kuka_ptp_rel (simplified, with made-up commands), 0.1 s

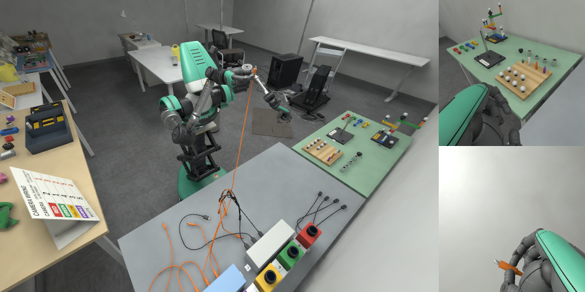R joints 100 12 -32 98 6 -82 131, 574 -59 1497, 76 61 23, 63 -78 0, 0, tips 20 35 106, 19 54 108, 7 45 62, -10 43 56, -22 42 51. L joints 60 116 -55 131 -121 55 -69, 440 470 991, 44 -20 -88, -42 -91 0, 14, tips 17 -27 107, 17 -68 108, 6 -43 74, -10 -40 66, -21 -39 59. Torso joints 214. Base. Camera 1018 -560 1748, -58 45 -68, 60 80 2

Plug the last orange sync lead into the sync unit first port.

R: PTP_REL {A1 1.17, A2 0.53, A3 -0.70, A4 -0.37, A5 0.99, A6 -0.20, A7 0.64}
L: PTP_REL {A1 0.12, A2 0.19, A3 0.09, A4 0.12, A5 0.19, A6 0.01, A7 -0.07}
